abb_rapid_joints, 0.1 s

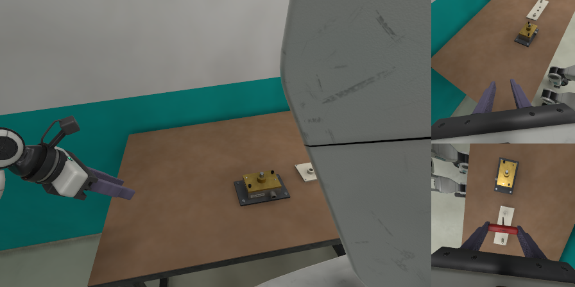R joints 114 39 -95 72 -76 106 -53, 532 -275 228, 1 -1 -100, 100 -5 1, 77. L joints 56 61 -25 101 93 -97 157, 496 299 181, 30 -44 -85, -83 -56 0, 42. Torso joints 255. Base. Camera 76 136 586, 78 -15 -61, -24 -97 -8
T_ROB_R: MoveAbsJ [114.0,38.9,-94.6,72.1,-75.8,105.7,-52.9], vmax, fine, tool0;
T_ROB_R: g_MoveTo 76.9;
T_ROB_L: MoveAbsJ [56.3,60.6,-24.9,100.7,93.5,-97.2,156.8], vmax, fine, tool0;
T_ROB_L: g_MoveTo 42.0;
Set_torso [254.6];
Set_base [0.0,0.0,0.0];

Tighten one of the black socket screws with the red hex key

T_ROB_R: MoveAbsJ [112.6,34.5,-92.0,73.0,-75.0,105.8,-73.3], vmax, fine, tool0;
T_ROB_R: g_MoveTo 66.9;
T_ROB_L: MoveAbsJ [56.2,60.6,-24.9,100.7,93.5,-97.1,156.7], vmax, fine, tool0;
Set_base [-0.1,0.0,0.0];
